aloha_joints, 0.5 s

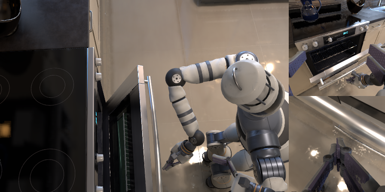R joints 112 0 61 110 34 66 100, 382 108 641, 51 32 -80, 54 -84 0, 0. L joints 18 78 -101 144 111 74 28, 304 244 1087, 83 -47 -29, -50 -87 -3, 120. Torso joints 355. Camera 527 446 2148, -4 -43 -90, -100 7 1
[0.320, 1.353, -1.759, 2.512, 1.932, 1.295, 0.490, 1.00, 1.952, 0.001, 1.067, 1.928, 0.594, 1.145, 1.746, 0.00, 0.355]

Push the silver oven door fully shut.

[0.319, 1.352, -1.759, 2.513, 1.932, 1.294, 0.489, 1.00, 1.988, 0.019, 1.088, 1.896, 0.644, 1.099, 1.696, 0.00, 0.355]
